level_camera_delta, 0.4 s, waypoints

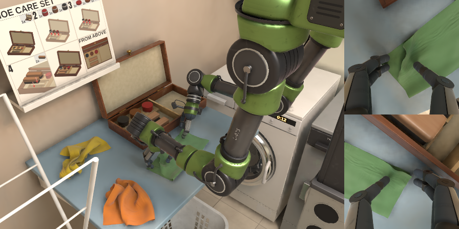R 46 909 1137, -24 97 0, 2 0 100, 50, tips 0 -34 146, 12 33 147, -12 33 147. L -54 909 942, -5 98 17, 96 0 26, 50, tips 0 34 146, 12 -33 146, -12 -33 147. Base. Camera 1815, 0 59 81, 100 1 0

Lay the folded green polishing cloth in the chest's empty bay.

R500499508500500500499t500499500i500500500m500500500 L490499497500500500499t500500500i500499500m500500500 B500500500
